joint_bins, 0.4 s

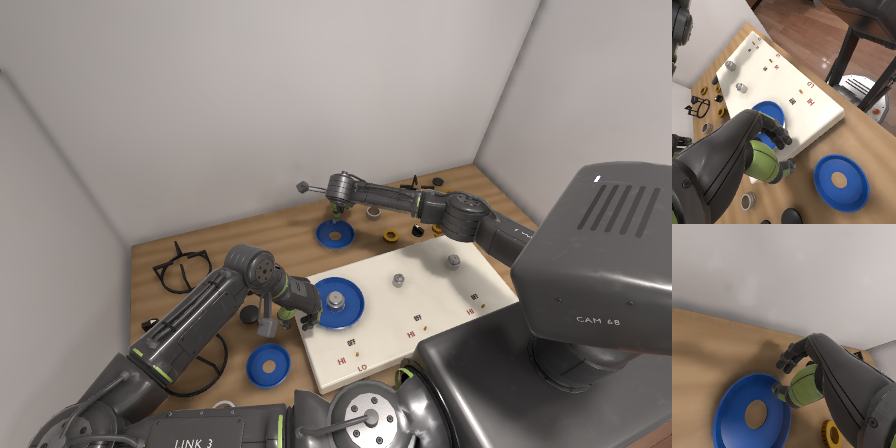R joints 76 -7 -84 42 38 -79 84, 650 5 46, 0 0 -100, 86 -50 0, 21, tips 15 29 124, 23 65 125, 6 65 125, -10 40 66, -22 39 59. L joints 83 75 -85 128 106 -72 -47, 311 238 122, 2 20 -98, 12 97 20, 21, tips 15 -29 124, 24 -65 125, 6 -65 125, -10 -41 66, -22 -39 60. Torso joints 452. Base. Camera -8 299 799, 61 -27 -74, -37 -93 3

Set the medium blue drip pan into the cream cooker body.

128 128 128 128 128 128 128 57 128 128 128 128 128 128 128 128 128 128 128 128 128 128 128 116 139 128 122 151 112 46 56 128 128 128 128 128 128 128 128 128 128 128 128 128 128 128 128 128 128 128
